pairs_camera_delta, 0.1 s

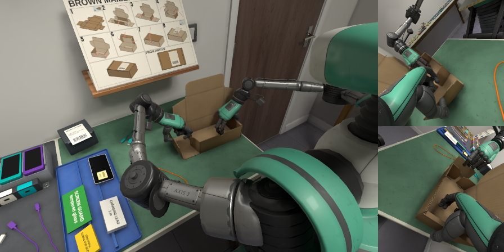R 184 13 966, 11 73 68, -87 39 -28, 66, tips 15 6 125, 24 86 125, 6 88 125, -10 40 66, -21 39 59. L -43 59 853, 12 76 64, -98 19 -4, 25, tips 15 -20 106, 17 -75 108, 6 -44 75, -10 -40 66, -22 -39 60. Base. Camera 1502, -2 -77 -64

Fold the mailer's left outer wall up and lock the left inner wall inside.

R: position x=+1 y=+7 z=+5 rotation rx=+0.3 ry=+0.6 rz=-1.0 grip=+5 thumb thumb_x=-1 thumb_y=+1 thumb_z=+0 index index_x=+0 index_y=+6 index_z=+1 middle middle_x=+0 middle_y=+5 middle_z=+1 ring ring_x=+0 ring_y=+0 ring_z=+0 little little_x=+0 little_y=+0 little_z=+0 | L: position x=-4 y=-4 z=-4 rotation rx=+0.0 ry=+0.1 rz=-0.1 grip=+1 thumb thumb_x=+0 thumb_y=+1 thumb_z=+0 index index_x=+0 index_y=+0 index_z=+0 middle middle_x=+0 middle_y=+0 middle_z=+0 ring ring_x=+0 ring_y=+0 ring_z=+0 little little_x=+1 little_y=+0 little_z=-1 | base forward=+0 left=+0 turn_left=+0.0
